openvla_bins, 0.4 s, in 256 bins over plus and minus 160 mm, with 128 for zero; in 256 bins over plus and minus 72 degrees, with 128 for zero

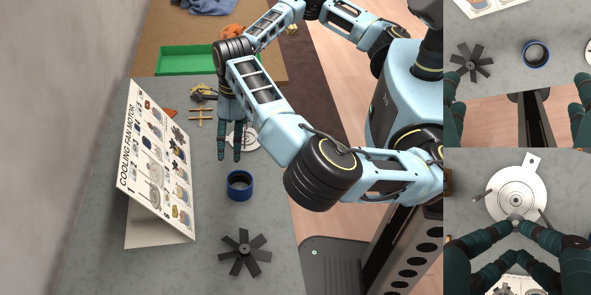R 60 -111 1151, 4 71 70, 27 67 -69, 4, tips 19 -12 130, 19 9 130, -19 4 130, -19 -6 130. L 28 -27 859, 3 71 70, 17 -70 70, 112, tips 19 66 131, 19 -66 131, -19 -66 131, -19 66 131. Base. Camera 866, -3 -71 -70

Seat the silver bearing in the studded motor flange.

130 155 154 127 128 128 0 128 128 128 128 128 128 128 128 128 128 128 128 128 128 128 128 128 128 255 128 128 128 128 128 128 128 128 128 128 128 128 128 128 128
